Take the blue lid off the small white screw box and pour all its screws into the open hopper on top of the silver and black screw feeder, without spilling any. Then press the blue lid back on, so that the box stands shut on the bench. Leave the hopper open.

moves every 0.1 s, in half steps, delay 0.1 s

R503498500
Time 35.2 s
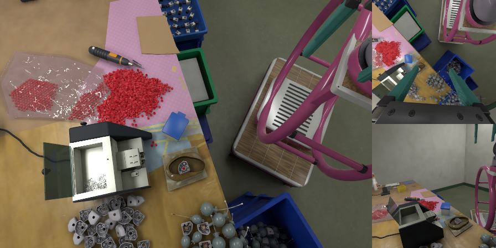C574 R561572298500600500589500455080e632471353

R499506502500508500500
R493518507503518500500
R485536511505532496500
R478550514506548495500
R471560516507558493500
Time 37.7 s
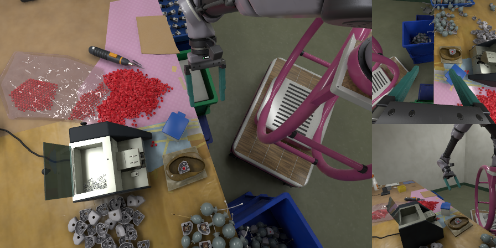C574 R519651312510572431401501486080e544533298

R456558513476562502500
R457556511478558504500
R459550512478554506500
R467540511483544507500
R479526509488530506500
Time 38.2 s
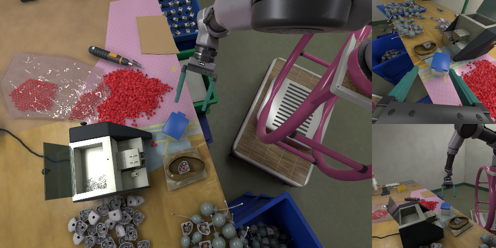C574 R507665315471556422406500535080e535549310

R490512503495518504500
R496506502498510503500
R500500500499504502500
hold
hold
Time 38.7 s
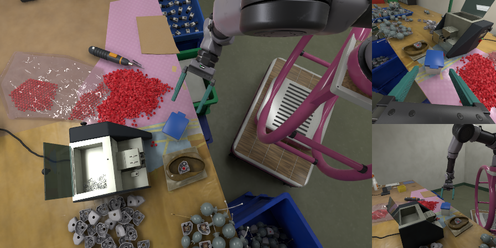C574 R506668316463553424410500544080e534552311

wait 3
R503496500
hold
R503496500
hold
hold
R501500498e500508493
R496514485
R488532469
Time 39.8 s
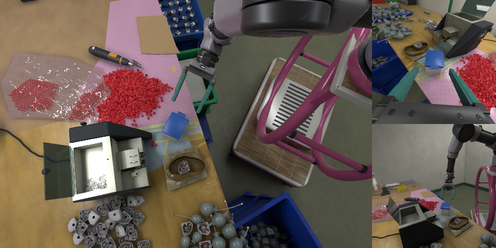C574 R506668315463553424410500544080e534553309

R481548454
R478554449
R483548455500500500500
R486534468
R493516483
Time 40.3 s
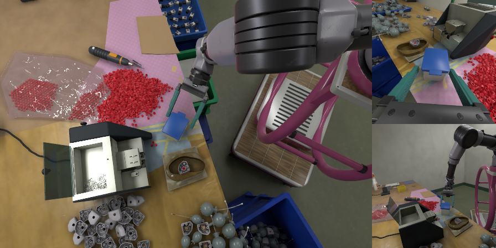C574 R500680304464553423410500543080e534565301

hold
hold
R502496501500500500460
R502496501500500500460
R502498501500500500460
hold
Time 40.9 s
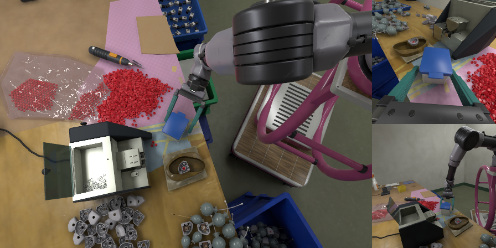C574 R500682302464553424410500543073e534565301

R502496501500500500460
R502496501500500500490
R502496501499500502490
R503498500499500502490
hold
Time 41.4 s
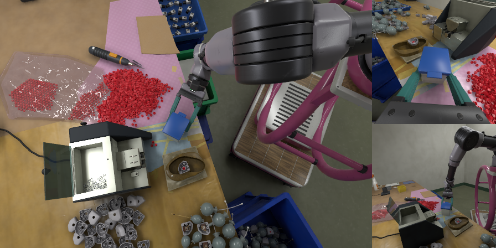C574 R500682302463553423410500543060e534565301

hold
R502496501
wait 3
R503500502508500496500
R505502504517500493500
R505504504521500491500e522492439
R505506506524500488500
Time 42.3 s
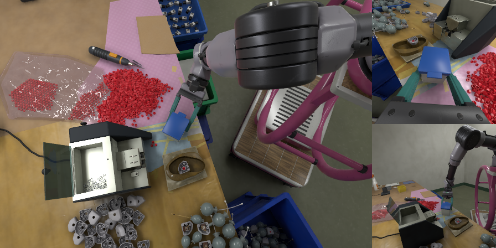C574 R500682303465559427410500543060e536564295

R505508506527500487500
R505508506527500487500
R507510507525500489500
R506510505523500489500
R506510505523500489500
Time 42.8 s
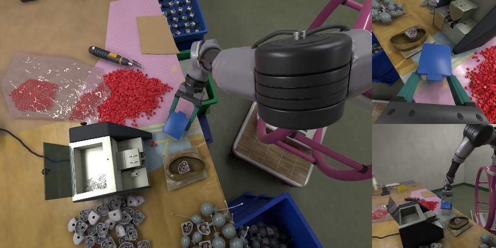C574 R500683304471574439410500543060e542562282

R508508503520500490500
R506504502515500493500
R506502502509500494520
hold
hold
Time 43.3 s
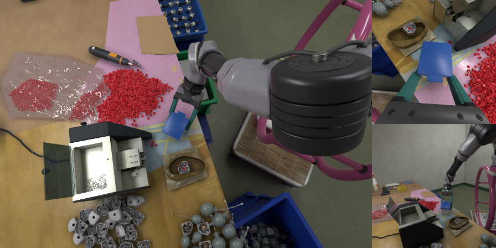C574 R500683304474581447410500544060e545561277

hold
hold
hold
hold
hold
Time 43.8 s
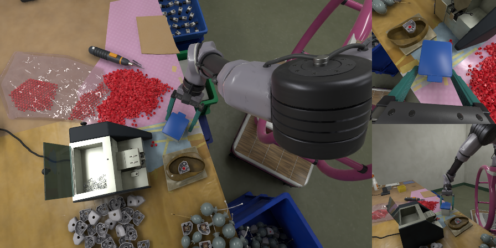C574 R501684304475582448410500543080e545561276

R499482494506500499500
R497468488510500497500
R496460482511500495500
R495460484509500494500
R493462485509500494500e528478468
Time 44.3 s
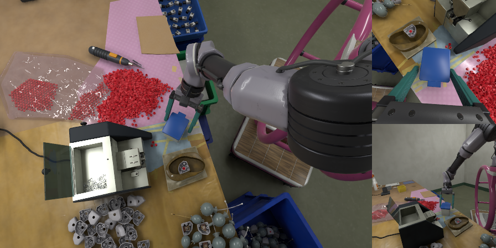C574 R500678302478586453410500543080e550555270

R495468489508500496500
R499480492
R501490498503500500500
hold
R503498500500500500460
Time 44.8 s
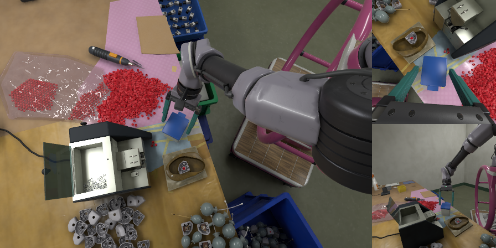C574 R498672299480588458410500543080e554553266

R502498501499500502460
R502498501500500500460
R502498501500500500500
hold
R502496501500500500490
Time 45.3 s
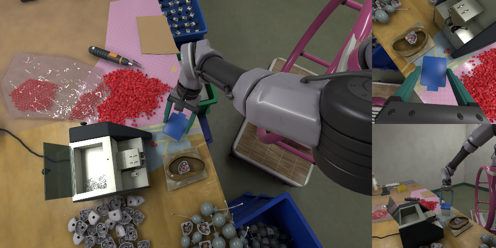C574 R498673299480588457410500543065e554553266

R503496500500500500490
R503496500500500500490
hold
hold
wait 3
R504482505
